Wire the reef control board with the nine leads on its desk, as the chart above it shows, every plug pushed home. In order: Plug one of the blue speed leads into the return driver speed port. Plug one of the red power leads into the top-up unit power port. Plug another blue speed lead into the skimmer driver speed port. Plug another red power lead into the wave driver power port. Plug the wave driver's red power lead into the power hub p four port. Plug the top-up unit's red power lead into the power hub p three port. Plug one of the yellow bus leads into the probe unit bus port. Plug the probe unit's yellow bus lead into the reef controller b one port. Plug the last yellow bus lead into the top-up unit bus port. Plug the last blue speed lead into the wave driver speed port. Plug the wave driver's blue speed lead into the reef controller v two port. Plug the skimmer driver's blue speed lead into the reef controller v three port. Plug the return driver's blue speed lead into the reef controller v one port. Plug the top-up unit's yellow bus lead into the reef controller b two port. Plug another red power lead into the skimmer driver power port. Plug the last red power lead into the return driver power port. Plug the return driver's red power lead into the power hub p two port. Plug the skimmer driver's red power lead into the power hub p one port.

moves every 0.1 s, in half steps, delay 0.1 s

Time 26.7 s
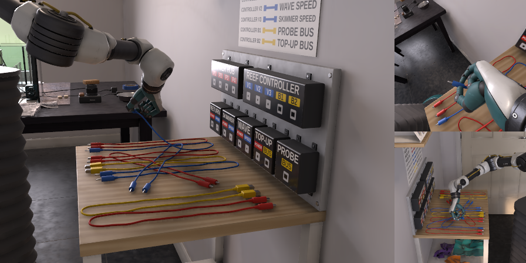C515 R452566551430570517552532579000t518538606i518560607m506545563r490543556l478542551e428507458

R535470541478566501500i502486492
R538478539485570496500
R539484536491574494500
R538492529494576492500
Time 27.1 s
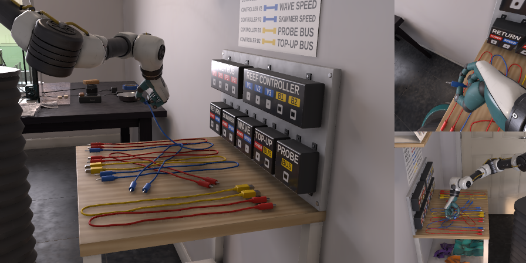C515 R460561560443573538581541543000t518538606i522560608m506545563r490543556l478542551e427512460

R537496523496576488500
R535500511498574484500
R533502501500574483500
R531506488497574482500
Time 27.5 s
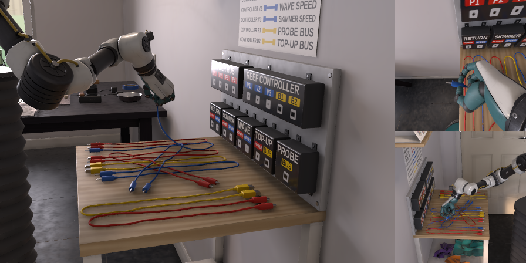C515 R469560564475577558594533496000t517538606i522560608m506545563r490543556l478542551e418531467

R533510478494574485500t503515491
R539518469489574485500
R545524467486574488500
R552530469481570491500
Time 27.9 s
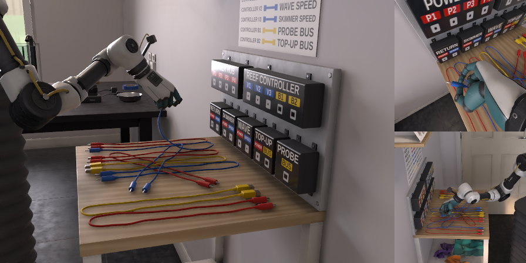C515 R479562559514580558582523448000t518538606i522560608m506545563r490543556l478542551e404548484

R556532474479566495500
R553530481480560497500
R548524487480552497500
R544518493480544497500
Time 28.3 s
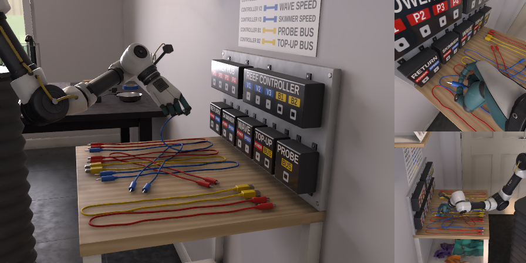C515 R491568553538585536552512415000t518538606i522560608m506545563r490543556l478542551e402552505

R542516497483538497500
R547532503486530498500t504515491
R551548509489522498500
R545552511493512498500
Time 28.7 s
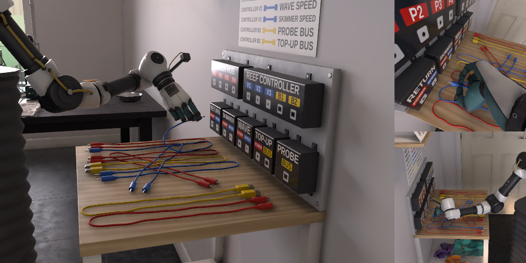C515 R501574552546588516530502405000t518538606i522560608m506545563r490543556l478542551e407547520

R531540509
R515522504500502500500
R503504500500500500500
Rt504513492i499487492
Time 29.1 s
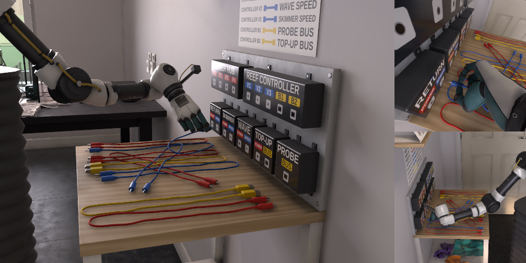C515 R507582554547588512525499403000t519538606i522560608m506545563r490543556l478542551e411542528

Rt503508495i497491495
Rt502506497i497493496
hold
Ri501495497
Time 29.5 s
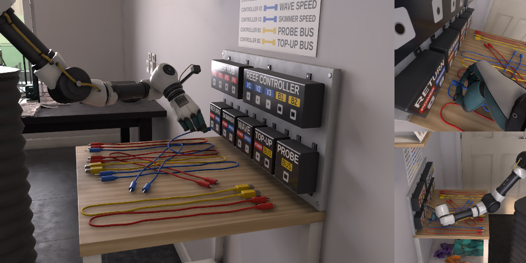C515 R507582554547588512526499403000t520538606i518560608m506545563r490543556l478542551e411542528

R499496498
hold
hold
Rt500507497i501494497
Rt500507496i501493496
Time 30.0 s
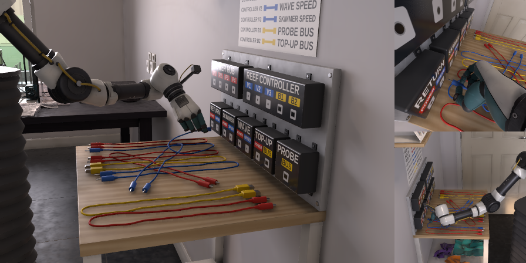C515 R507582554547588512526499403000t520538606i518560608m506545563r490543556l478542551e411542528

hold
R498498501500494500500t501508496
R500500507502482499500
R501500509502480499500i502492496
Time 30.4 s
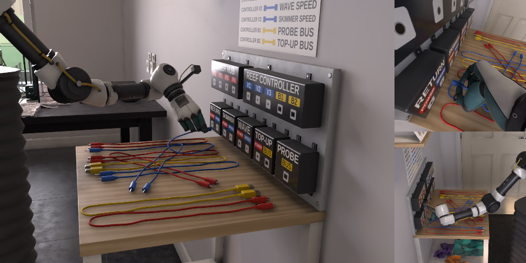C515 R507582554547588513527499404000t520538606i518560608m506545563r490543556l478542551e411542528

R504498505
R505496504500496500500
R508496504
R508494504
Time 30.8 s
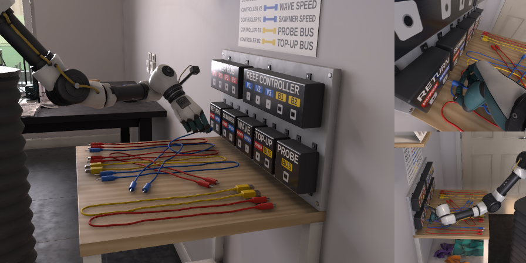C515 R508583555545587517536500407000t520538606i519560608m506545563r490543556l478542551e410543526

R505492504
R502490503
R502490503
Rt501509495i501490495
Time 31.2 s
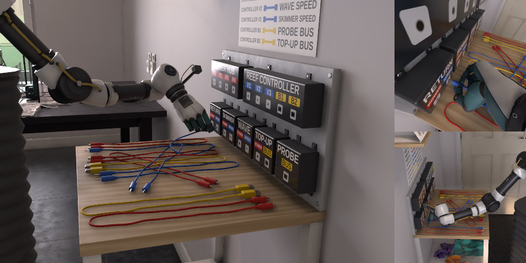C515 R510582556545587517536500407000t519538606i519560608m506545563r490543556l478542551e412542527

Rt501511494i501489494
R501494502t501512493i502488493
Rt502514492i503486492
hold
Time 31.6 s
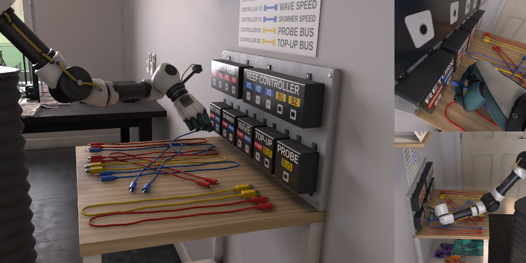C515 R510582556545587517536500407000t519538606i518560608m506545563r490543556l478542551e412542527

Rt502515491i503484491
R502494503t503522484i504478484
R505492506t504523483i505477483
R511492509t504524482
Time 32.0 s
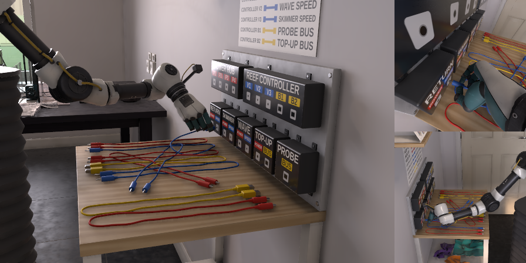C515 R511582556545587517536500407000t518538606i518560608m506545563r490543556l478542551e412542527

R517492510
R517492510
R520492510
R520492510
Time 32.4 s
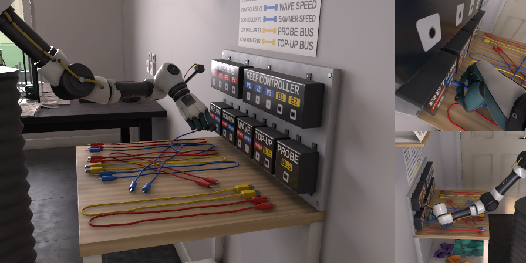C515 R512582557545588517536500407000t517539605i518560608m506545563r490543556l478542551e413540529

hold
R509494506
R502494503
R502496503
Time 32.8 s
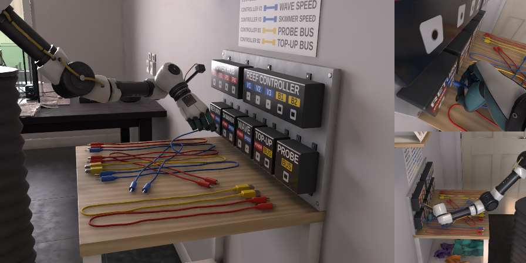C515 R512581557545588517535500407000t515539605i518561608m506545563r490543556l478542551e414539530

R502496503
hold
hold
hold
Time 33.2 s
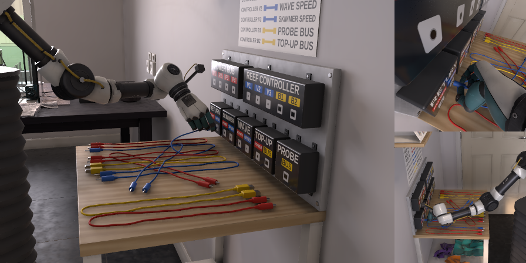C515 R512581557545587517536500407000t516539605i518560608m506545563r490543556l478542551e413540529

R502492506500504500500
R504490509500508500500
R510490510
R515492511502502499500
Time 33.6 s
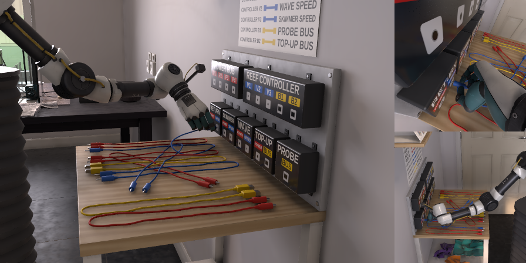C515 R512581557545588515533500406000t515539605i518561608m506545563r490543556l478542551e414539530

R520492510
R524490512
R523490511t507522484
hold
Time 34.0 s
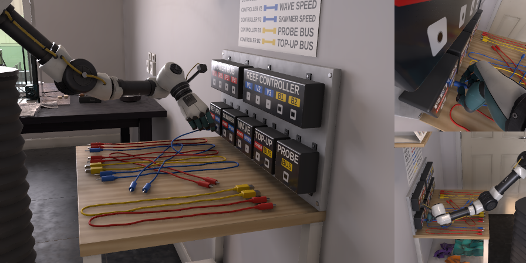C515 R513581557545588515531500405000t514540605i518561608m506545563r490543556l478542551e415537532

R508494504
R500494503
R500494503
R500494503
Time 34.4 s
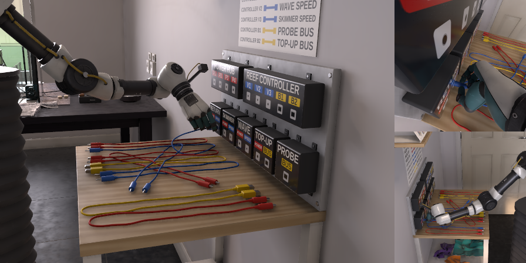C515 R514581557546587515532500405000t514539605i518561608m506545563r490543556l478542551e415537532

hold
hold
Rt505518488i504481488
Rt501506497i501493497
Rt500499500i500501500
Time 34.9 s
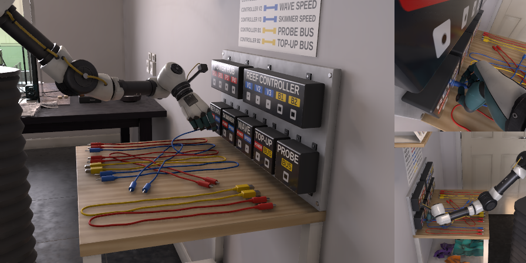C515 R514581557546588515532500405000t515539605i518560608m506545563r490543556l478542551e415538532

Rt500497500i500503500
Rt500495502i499505500
Rt501489501i499507499m500499505r500500503l500498504
Rt502490501m500498507r500499504l500499503
